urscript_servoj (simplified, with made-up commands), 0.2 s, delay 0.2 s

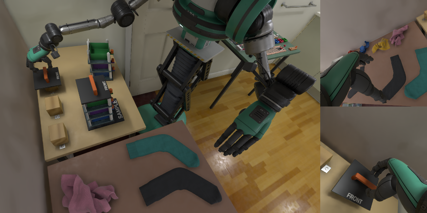R joints 44 17 -5 43 1 -52 12, 641 -412 928, -4 -13 -99, 95 -32 0, 39, tips 15 20 125, 23 74 125, 6 75 125, -10 40 66, -22 39 60. L joints -3 45 35 124 54 -97 3, 380 430 1175, 0 0 -100, -100 0 0, 96, tips 15 12 123, 21 -106 124, 4 -106 126, -13 -107 122, -28 -104 102. Torso joints 425. Base. Camera 751 388 1599, -51 -31 -80, -70 69 18
right: servoj([0.7651, 0.3006, -0.0806, 0.7478, 0.0101, -0.9039, 0.2055])
right: rq_move(151)
right: set_thumb([0.015, 0.020, 0.125])
right: set_index([0.023, 0.074, 0.125])
right: set_middle([0.006, 0.075, 0.125])
right: set_ring([-0.010, 0.040, 0.066])
right: set_little([-0.022, 0.039, 0.060])
left: servoj([-0.0437, 0.7828, 0.6034, 2.1577, 0.9503, -1.6896, 0.0545])
left: rq_move(0)
left: set_thumb([0.015, 0.012, 0.123])
left: set_index([0.021, -0.106, 0.124])
left: set_middle([0.004, -0.106, 0.126])
left: set_ring([-0.013, -0.107, 0.122])
left: set_little([-0.028, -0.104, 0.102])
set_torso([0.425])
set_base([0.000, 0.000, 0.0000])

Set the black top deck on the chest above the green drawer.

right: servoj([0.7915, 0.2874, -0.0887, 0.6359, -0.0049, -0.8174, 0.2179])
right: rq_move(188)
right: set_thumb([0.015, 0.028, 0.124])
right: set_index([0.023, 0.068, 0.125])
right: set_middle([0.006, 0.067, 0.125])
right: set_little([-0.021, 0.039, 0.059])
set_base([0.000, 0.000, -0.0001])
